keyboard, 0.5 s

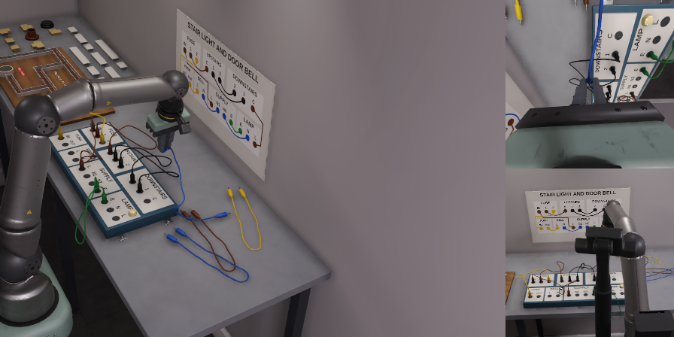R -166 997 1436, -13 98 17, -79 0 -61, 12. Base. Camera 1168, 5 59 80, 100 -9 0

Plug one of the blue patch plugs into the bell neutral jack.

> a107 f4 w35 k12 l9 x12
